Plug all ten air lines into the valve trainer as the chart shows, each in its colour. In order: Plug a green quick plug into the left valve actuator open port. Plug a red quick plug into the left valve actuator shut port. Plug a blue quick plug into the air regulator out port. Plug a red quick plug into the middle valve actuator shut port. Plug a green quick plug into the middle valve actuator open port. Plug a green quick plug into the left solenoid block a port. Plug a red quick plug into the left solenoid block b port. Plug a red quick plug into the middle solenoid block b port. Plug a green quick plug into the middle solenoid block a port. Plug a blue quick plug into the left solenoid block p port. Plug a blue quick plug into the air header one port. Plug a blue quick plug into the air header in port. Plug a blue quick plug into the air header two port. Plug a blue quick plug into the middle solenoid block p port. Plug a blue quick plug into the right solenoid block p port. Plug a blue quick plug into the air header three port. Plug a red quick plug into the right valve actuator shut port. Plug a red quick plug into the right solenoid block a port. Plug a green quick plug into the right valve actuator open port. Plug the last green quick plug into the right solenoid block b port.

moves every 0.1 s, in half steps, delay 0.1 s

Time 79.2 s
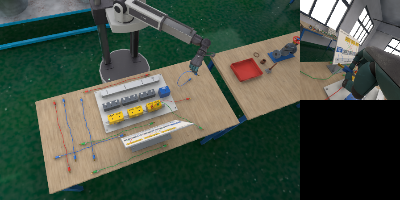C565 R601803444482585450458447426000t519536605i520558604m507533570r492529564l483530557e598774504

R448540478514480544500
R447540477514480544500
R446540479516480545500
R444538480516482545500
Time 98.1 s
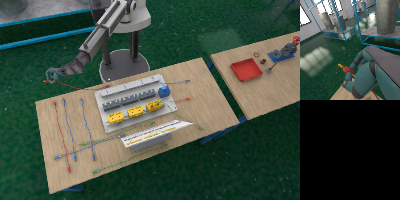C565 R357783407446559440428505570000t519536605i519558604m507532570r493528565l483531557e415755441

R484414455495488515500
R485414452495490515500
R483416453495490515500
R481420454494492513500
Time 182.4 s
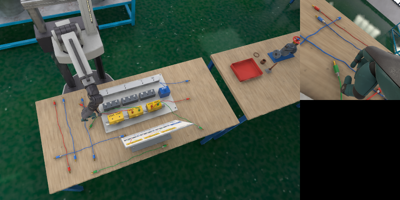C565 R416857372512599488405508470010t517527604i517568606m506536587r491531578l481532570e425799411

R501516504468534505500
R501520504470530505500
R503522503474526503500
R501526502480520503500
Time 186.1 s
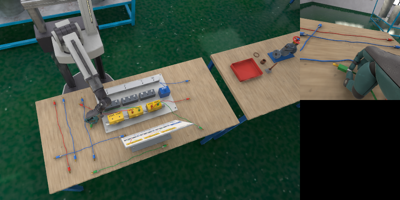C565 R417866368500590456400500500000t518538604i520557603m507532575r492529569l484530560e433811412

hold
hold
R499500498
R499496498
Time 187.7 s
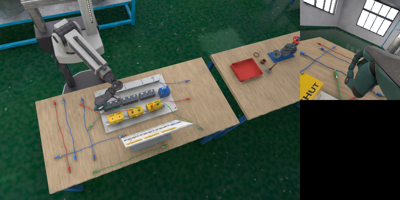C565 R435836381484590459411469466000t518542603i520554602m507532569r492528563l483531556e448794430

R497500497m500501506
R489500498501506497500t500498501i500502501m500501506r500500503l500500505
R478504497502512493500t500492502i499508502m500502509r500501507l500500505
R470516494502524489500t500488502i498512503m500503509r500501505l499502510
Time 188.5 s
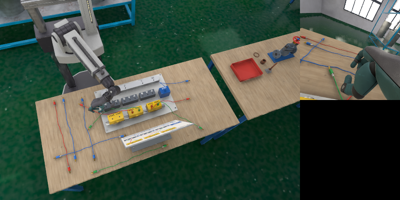C565 R427844379486593466401484496009t517528604i518568605m507536586r491531576l481532569e445796418

R473546478507546483500l501501502
R477546477507548485500
R478548474508548487500
R479550471509546488500
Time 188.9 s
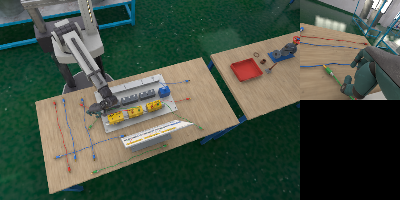C565 R422854374487596475405495529010t517528604i518568605m507536586r491532578l482532571e443801402

R482550473507542491500
R486546478509532495500
R489540483508520497500
R494526489504510499500
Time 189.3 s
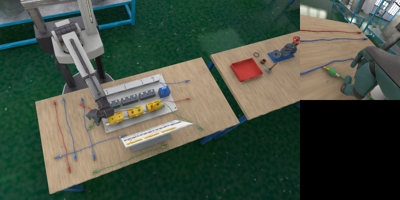C565 R419864370486598484414496551010t517528604i518568605m507536586r491532578l482532571e440808388

hold
hold
hold
R491506482500496500500
R484512467500494500500
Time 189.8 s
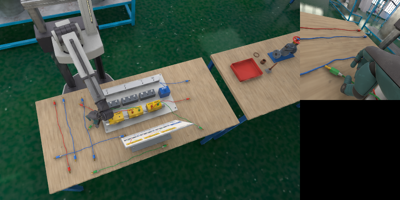C565 R418865370486598484415496552010t517528604i518568605m507536586r491532578l482532571e439810386

R484520467
R489524476500496500500
R493524486
R497520491
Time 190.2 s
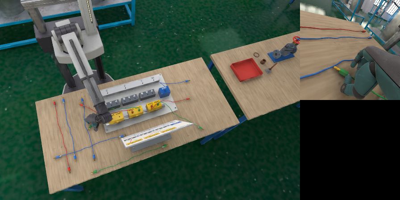C565 R415869364487598484413496549010t517528604i518568605m507536586r491532578l482532571e438814382

R498518494
R499514496
R497508499
hold
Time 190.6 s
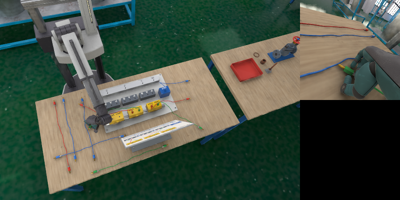C565 R415872363487598483413497549010t517528604i518568605m507536586r491532578l482532571e438816382

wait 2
Rt500503500i500497500
Rt500505500i500495499
hold
Ri501495499
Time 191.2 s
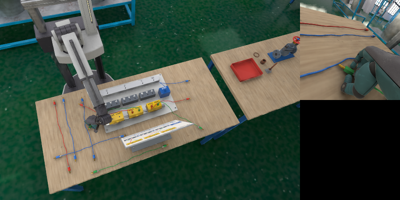C565 R415872363487598483413497549004t518531603i518564605m507536586r491532578l482532571e437816382

Ri501496500
Rt500501501i501496500
Rt500500501i499500500
Rt500501499i500497498m500500499r500499499l501500499
Rt500505497i501494496m500498496r500499496l501499496
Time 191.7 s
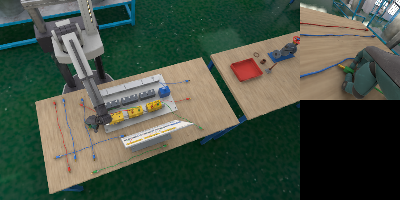C565 R415872363487598483413497549001t518533604i518561604m507536586r491531578l482532570e437816382

Rt501507496i502492495l502499496
R499498498m500498496r500499496l502499496
R499492498t500508497i501491496m500498496r500499496l502500496
R500484500t500507498m500498496r500499496l501499496
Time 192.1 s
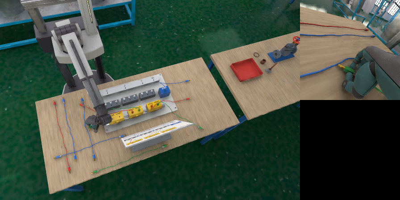C565 R415872363487598483413496549000t518535603i519558602m507534581r492530574l483531565e438816382

R500478500i501494498m500499496r500499496l501499496
R501470502t500504497i501497499m500499496r500499496l501499496
R501464504t499503497i500498499m500499496r500499496
R501468504m500499496r500499496
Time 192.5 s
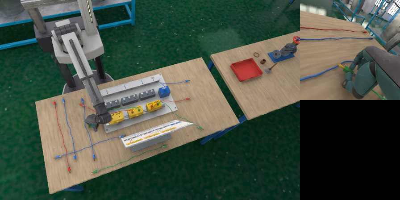C565 R415866364487598483413497549000t518536604i519558603m507532576r492529569l484530560e438810383

R501484502m500500497r500500496l500501499
hold
hold
hold
R500478500497500499500
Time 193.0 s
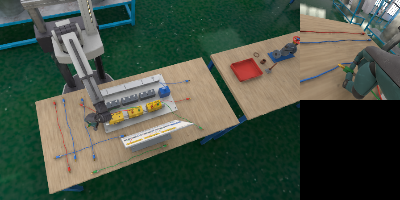C565 R416864364487598483413496549000t518536604i519559604m507532573r492529567l483531558e438809383

R501454504494498496500
R507430512489496493500
R513414523487496492500
R521406535487492492500
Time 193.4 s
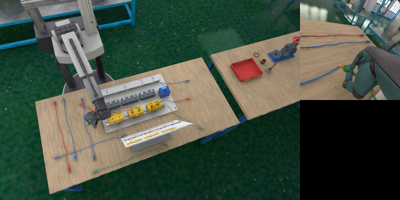C565 R417853366490597478412502548000t518536604i519559604m507532573r492529567l483531558e437796390

R530408547486488490500t500503497i501496499m500500499r500500497
R539416556486486490500t500504496i501495498m500500498
R548426561487484492500t500505496i501494498l501500500
R557436564489480493500t500506495i501493496m500500498l500500499
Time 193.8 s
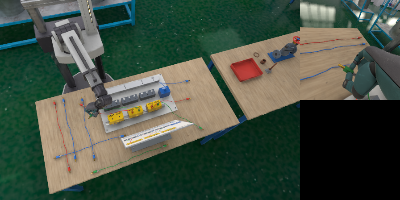C565 R424834376499594467409513539000t518536604i519559604m507532572r492529566l483531558e439779408

R566444565491476493500t500507495i501492496r500500497
R577454560494470494500
R585464552494464496500t500507494m500500499
R590474542496454499500
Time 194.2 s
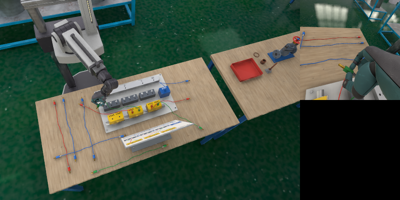C565 R439822389510592462404519521000t518536604i519558604m507532570r492529564l483531556e447771426

R589480536497448503500
R583486530496444508500
R576492528497444510500
R569496526496446512500
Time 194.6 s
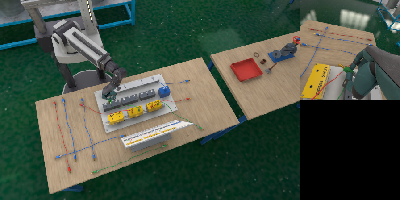C565 R458818396520591465402514483000t518536604i519558604m507532570r492529564l483531556e456769439

R564498524497446514500
R561502523497446516500
R558502524495448517500
R553504523494448519500
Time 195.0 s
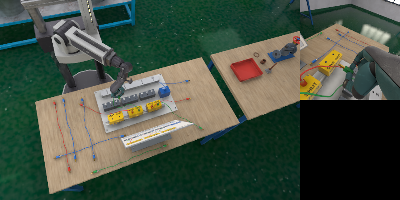C565 R472818402522593471415503447000t518536604i519558604m507532570r492529564l483531556e462771448

R551506522495448521500
R547508524494450524500
R544506522494452524500
R542508521492452524500
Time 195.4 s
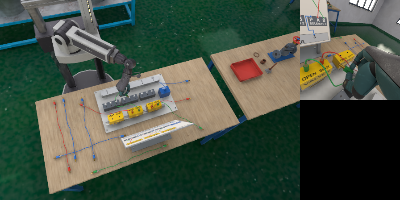C565 R482820407516595474441488420000t518536604i519558604m507532570r492529564l483531556e466775456

R540510522492452524500i501494497
R538510523491454527500t500508493i501493497
R535510521489454529500
R533512520489454529500t500506494i501494498
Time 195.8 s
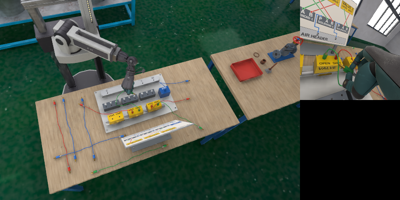C565 R490822412506596472475474407000t518536604i519558604m507532570r492529564l483531556e468779463

R530512519489456529500t500505495i501495498
R530512519487456530500t500506494i501494497
R528514518486458531500t500507494i501493497
R528514518486458531500t500508493i501493496
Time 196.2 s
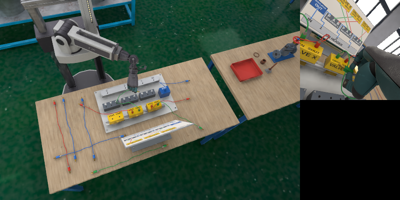C565 R497824416494593464513465407000t518536604i519559604m507532570r492529564l483531556e469784468

R525514516486460533500
R524516515484460533500
R524516515482460534500
R524516515482460534500
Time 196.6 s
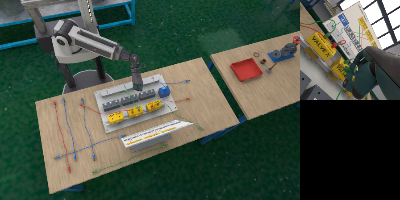C565 R502827420485585450548462421000t518536604i519559604m507532570r492529564l483531556e470789472

R524516515482462534500
R524518513481462535500
R523520511481462535500
R522520509481464535500
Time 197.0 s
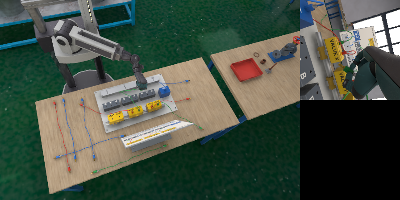C565 R507830422480573434576470443000t518536604i519559604m507532570r492529564l483531556e470794475

R524522508479464535500
R530524506476464534500
R534528505478466533500
R536530504480468533500
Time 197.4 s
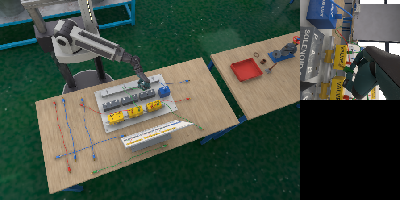C565 R513835424482555419594485469000t518536604i519559604m507532570r492529564l483531556e473801476

R535532502481472530500
R532534499485480523500
R525534498493488515500t500507494i501495498
R514522497498494507500t500506494
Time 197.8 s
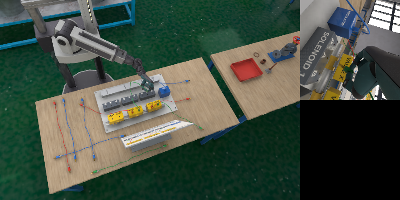C565 R521841424487541410599502487000t518536604i519559604m507532570r492529564l483531556e477808476

Rt500502497i501497499
Rm500500501r499500500l501500501
Rm500500502r499501500l501500502
Rt499502497
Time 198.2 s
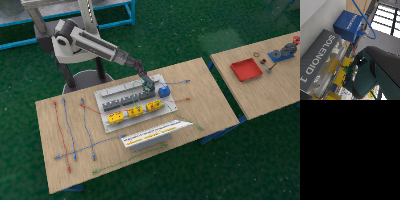C565 R522843424488541410599504489000t518536604i519559604m507532570r492529564l483531557e478808476

hold
hold
hold
hold
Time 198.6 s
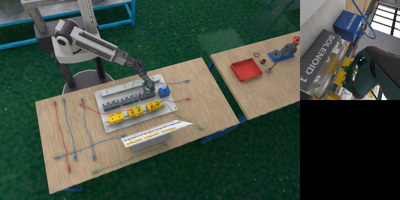C565 R522843424488541410599504488000t518536604i519559605m507532572r492529565l483531557e478808476

hold
R499500496
R498506494502500499500
R496514495504500499500
R495516493505500496500
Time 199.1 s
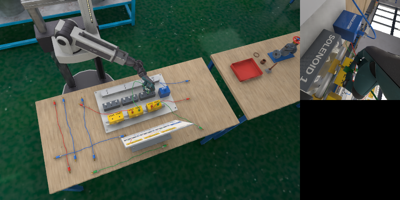C565 R522844424488542410599504488000t518536604i519559605m507532572r492529565l483531557e477809475

R495516493
R496514495
R499512498502500499500
R499510498
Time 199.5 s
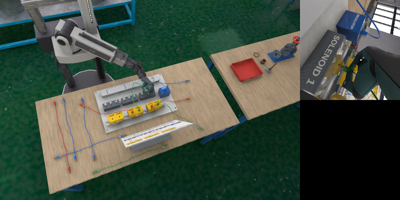C565 R521847423489543411599502489000t518536604i519559605m507532572r492529565l483531557e477811475

R499508498
R499506503
R500504506
R501504508
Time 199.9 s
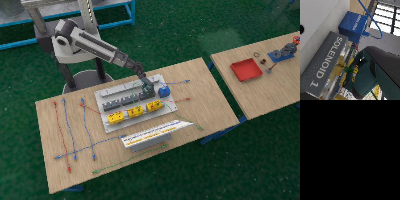C565 R521849424489544411599502488000t518536604i519560605m507532572r492529565l483531557e477813475

R501504508
R500506506t500502497i500495498l501500502
Rt501503497i500494497l501500501
R499504498t501504497i501493497m500500499r500500498l501500500
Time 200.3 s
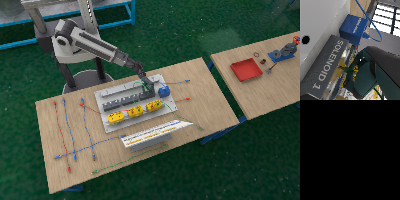C565 R522850426489544411599502489000t517536603i519560605m507532572r492529565l483531558e477813477

Rt502505496i502492496
Rt502506496i502491495
Rt502507495m500500499
hold
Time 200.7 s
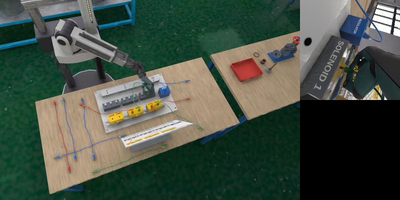C565 R522850426489544411599502489000t517536603i519559605m507532571r492529564l483531557e477813476

R499504496t502509494i502489494
R499506496t503515490i503484489m500500501
R499510498t503516489i503482488
R499512498t503518487i503481486m500501500
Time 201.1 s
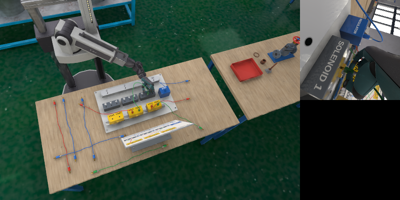C565 R522850426489544411599502489000t517536604i520559605m507532571r492529564l483531557e477814476

R499512498i504481487m500500499
R499512496t503519487
R501514496
R501516496
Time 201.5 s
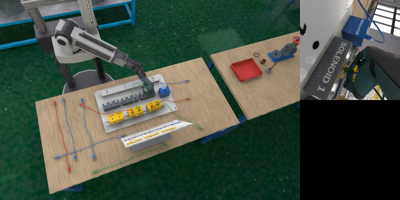C565 R522852426489544411599502489000t516537604i519559605m507532570r492529564l483531557e478815477

R499518496
hold
R498508494
R498500494
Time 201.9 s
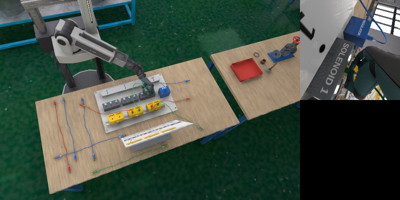C565 R522853426489544411599502489000t515537604i519559605m507532570r492529564l483531557e478817477

R498494494
R498492494t506519485i504482487
R499492496
hold
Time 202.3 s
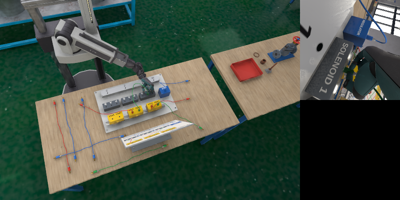C565 R522853426489544411599502489000t517536605i519558604m507532570r492529564l483531557e477816476

hold
hold
Rt502511493i502491494r500500499
Rt499500500i500499500r500500501l500500501
Rt499499500i499500500r499500500l499500500
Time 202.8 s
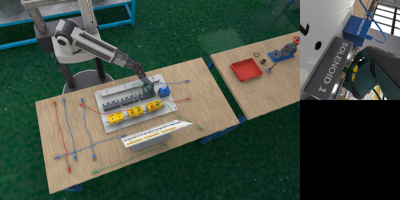C565 R522852426489544411599502489000t519536605i520559605m507532570r492529565l483531557e477815477

Rt499499500i499501500r500500499l500500499
Rt500499500r500500499l501500500
Rt500498500i500502500l501500500
Rt500494501i499505501m500500501r500500501l500500501
R499500496t499492499i498510501m500501508r500500505l500499505
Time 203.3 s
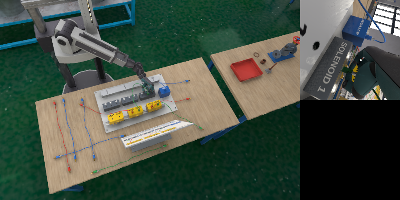C565 R522852426489544411599502488000t518534605i519561605m507532570r492529565l483531557e477815476

Rt499495499i498509501m499501511r500499506l500501509
Rt500498499i499504500m499502511r499501509l500501506
Ri500499499m499503509l501500505
Rm500503505r499502505l500501506
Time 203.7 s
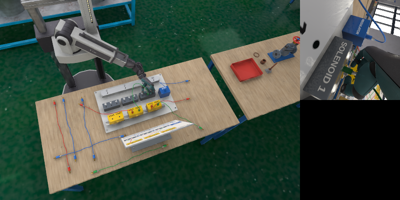C565 R522852425489544411599502488009t518527604i517570606m506534581r492529573l482531564e477815476

R499498503m500501503r500502504l500501506
R499494509i500499500m500501502r500501502
R500488519
R504482528l500501501
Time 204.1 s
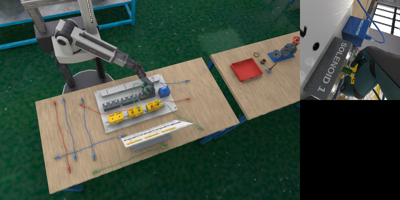C565 R522851427489544411599502489010t518527604i518568605m506536586r491531578l482532570e477814478

R503474533
R504466535
R501468527
R500482513
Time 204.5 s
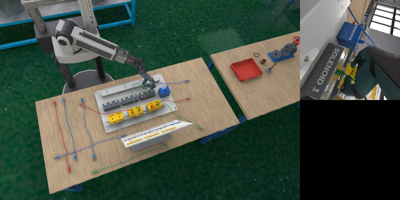C565 R523845434489544411599502489010t518528604i518568605m506536586r491531578l482532570e478809484

hold
hold
hold
R498488511500496500500
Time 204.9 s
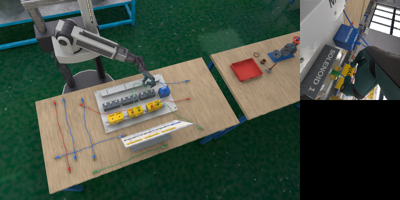C565 R523844435489544411599502488010t518528604i518568605m506536586r491531578l482532570e478809485

R495472527499494498500
R484450540498494501500
R474432541496494508500
R467416533495496523500
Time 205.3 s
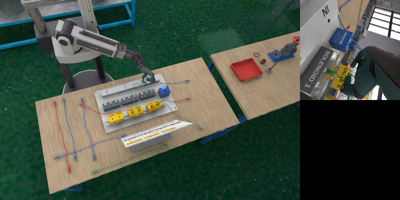C565 R520835443492542410600504493010t518528604i518568605m506536586r491531578l482532570e473801490

R464408519494500536500
R461416503495502546500
R459432487501502551500
R457448475506500551500
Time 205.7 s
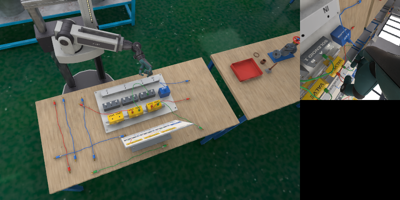C565 R512818445480537409594533493010t518528604i518568605m506536586r491531578l482532570e472782492

R453460470510498552500
R449468465514496550500
R446476458518494549500
R444486452521492548500
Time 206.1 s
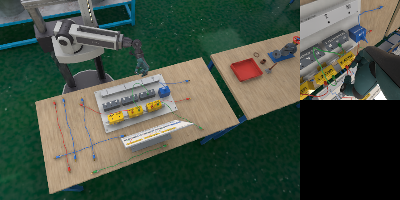C565 R501811439471537412576565501010t518528604i518568605m506536586r491531578l482532570e472771484

R441496449523490545500
R440506441526486542500
R441514430530480536500
R439526414532476529500
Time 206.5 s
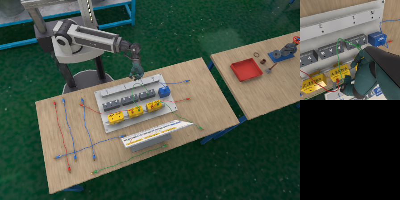C565 R489812428469544416553582523010t518528604i518568605m506536586r491531578l482532570e469766469

R433538403534476524500
R424548402533478520500
R418554413531482514500
R409556431531488514500
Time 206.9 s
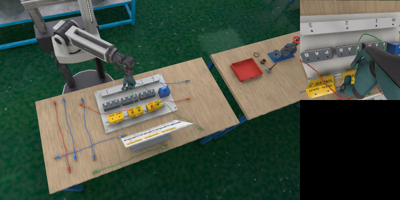C565 R474822409475559423535579550010t518528604i518568605m506536586r491531578l482532570e459769446

R400554451534494518500
R392548477540498522500
R389544499543500525500
R390538514545500524500
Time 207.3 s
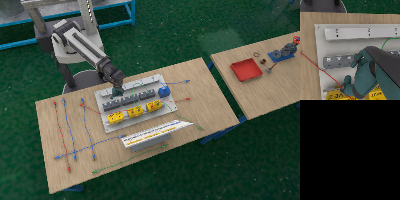C565 R452833405468574441523566571010t518528604i518568605m506536586r491531578l482532570e447775430

R391540522547500524500
R393544522550502516500
R397550520550502510500
R409548518543502502500
